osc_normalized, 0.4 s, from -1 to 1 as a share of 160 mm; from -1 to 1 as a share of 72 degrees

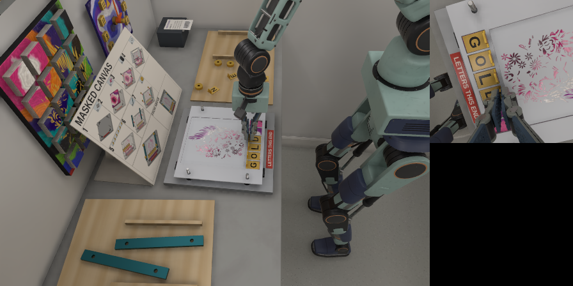R 444 127 63, 0 1 -100, 100 -2 -1, 3. Base. Camera 435 742 799, 12 -61 -78, -99 -11 -6

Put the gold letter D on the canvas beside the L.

[-0.001, 0.002, 0.000, 0.000, 0.000, 0.000, 0.80, 0.000, 0.000, 0.000]
